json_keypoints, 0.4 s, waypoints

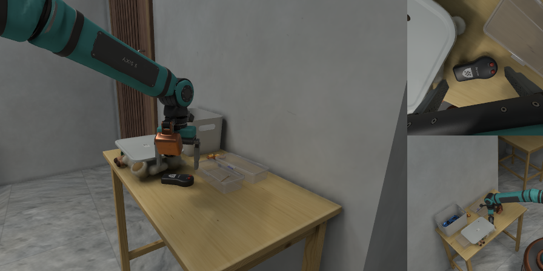R 527 -375 65, 0 0 -100, -21 -98 0, 110. Base. Camera -204 -440 370, 96 -2 -28, -2 -100 1
{"arm": {"points": [526.3, -374.6, 185.3, 540.2, -311.0, 65.4, 513.3, -438.1, 65.2]}, "base": [0.0, 0.0, 0.000]}

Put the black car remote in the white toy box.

{"arm": {"points": [525.3, -373.1, 141.1, 538.8, -310.4, 20.7, 512.0, -437.6, 21.6]}}
